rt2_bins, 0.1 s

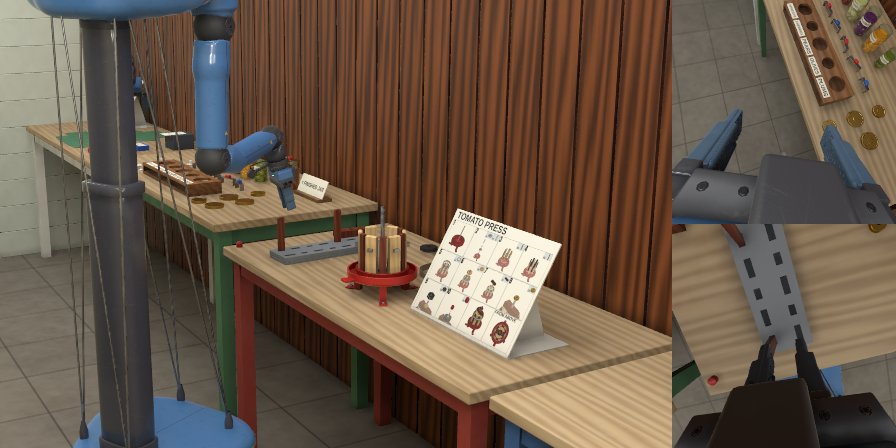R 415 -208 940, 20 -13 -97, -53 -85 1, 28. L 460 512 1196, 53 41 -74, 62 -79 0, 94. Base. Camera -2069 -2101 1673, 80 55 -25, 57 -82 0

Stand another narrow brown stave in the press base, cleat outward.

0 129 135 125 127 129 133 180 128 128 128 128 128 128 0 128 128 128
